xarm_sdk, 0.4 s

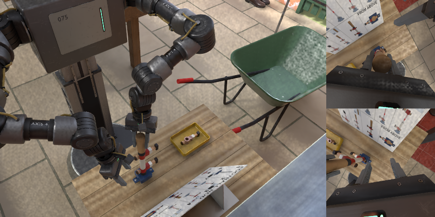R 575 -118 273, 25 24 -94, 71 -70 0, 54. L 502 -6 278, 26 -24 -93, -70 -71 -1, 34. Base. Camera 996 -278 1169, -51 38 -77, 58 81 2
right.set_servo_cartesian([575.2, -118.2, 272.8, 179.8, -20.2, 45.3])
right.set_gripper_position(417)
left.set_servo_cartesian([502.4, -6.0, 278.3, -179.5, -20.8, -44.8])
left.set_gripper_position(263)
base.move(0.0, 0.0, 0.0)

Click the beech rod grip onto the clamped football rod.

right.set_servo_cartesian([578.6, -119.2, 270.6, 180.0, -20.1, 45.2])
left.set_servo_cartesian([503.3, -6.9, 269.2, -180.1, -20.0, -44.7])
left.set_gripper_position(3)
base.move(0.1, 0.0, 0.0)
